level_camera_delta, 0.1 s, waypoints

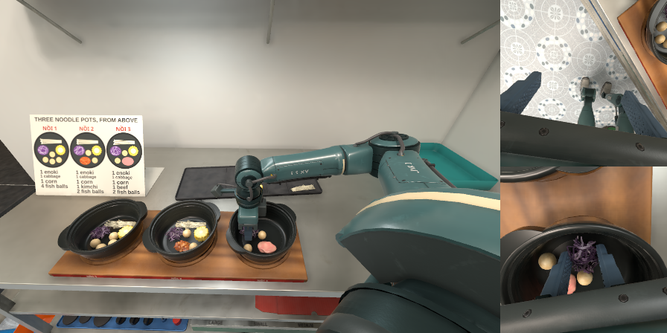R -4 476 363, 0 100 1, 3 -1 100, 35. L -499 284 128, 0 100 0, 79 0 62, 110. Base. Head -38 35. Camera 526, 0 57 82, 100 0 0

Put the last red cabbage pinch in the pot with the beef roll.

R500511500500499500495 L500500500 B500500500 E502501
